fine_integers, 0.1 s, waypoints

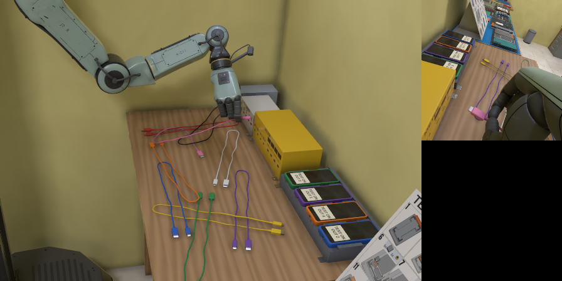R 685 -134 145, 26 -7 -96, -35 -94 -2, 0, tips 22 48 130, 25 63 132, 8 54 76, -14 52 67. Base. Camera 123 -1372 830, 31 81 -49, 94 -33 5
68474,-13430,14515,30377,-5510,4254,0,2210,4753,12964,2487,6336,13175,825,5364,7623,-1354,5161,6698,0,0,0

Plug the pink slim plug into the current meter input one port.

68470,-13429,11389,30379,-5512,4250,0,2610,6830,11648,2986,4359,11750,824,5365,7614,-1351,5116,6735,0,0,0
